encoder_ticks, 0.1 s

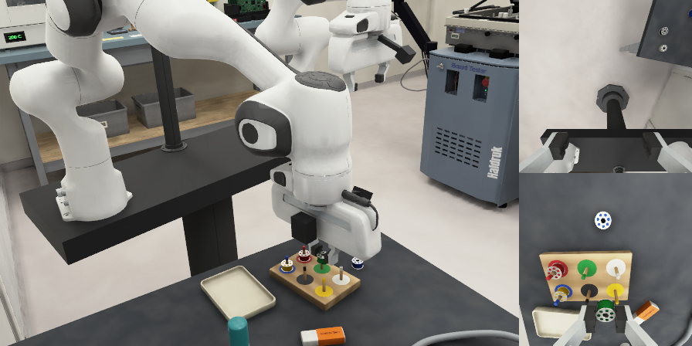R joints 1 39 10 91 -8 50 -75, 748 -240 75, 1 0 -100, 100 0 1, 19. L joints 22 3 6 117 0 60 28, 558 100 256, 0 0 -100, 0 -100 0, 80. Camera 1193 -709 516, -71 56 -42, 64 77 -6
2062,2497,2166,3086,1951,2612,1193,19,2295,2085,2116,3378,2044,2730,2365,80

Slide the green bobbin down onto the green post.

2077,2473,2170,3140,1948,2586,1218,9,2296,2085,2116,3377,2043,2730,2366,80
